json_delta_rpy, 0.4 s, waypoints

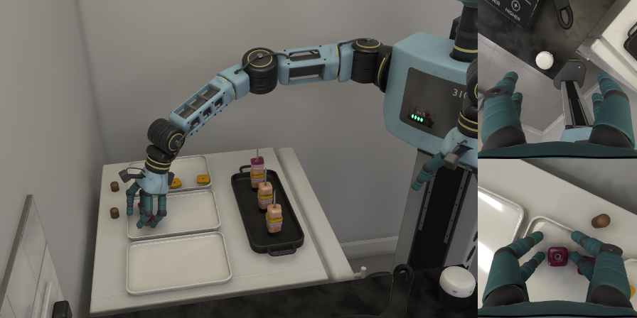R 662 -460 28, 40 -7 -91, -18 -98 0, 40, tips 19 -28 131, 19 28 131, -19 28 131, -19 -28 131. L 398 164 284, 0 0 -100, 0 -100 0, 112, tips 19 66 131, 19 -66 131, -19 -66 131, -19 66 131. Base. Camera 1164 384 837, -59 -59 -56, -70 71 -1

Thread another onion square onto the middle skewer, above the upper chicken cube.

{"right": {"position": {"x": -0.1, "y": -0.3, "z": -3.3}, "grip": 0.25, "thumb": {"thumb_x": 0.0, "thumb_y": 5.8, "thumb_z": -0.9}, "index": {"index_x": 0.0, "index_y": -8.1, "index_z": -1.5}, "middle": {"middle_x": 0.0, "middle_y": -7.8, "middle_z": -1.4}, "ring": {"ring_x": 0.0, "ring_y": 8.7, "ring_z": -1.5}}, "left": {"position": {"x": 0.3, "y": 0.2, "z": -0.2}}, "base": {"forward": 0.1, "left": 0.0, "turn_left": 0.0}}
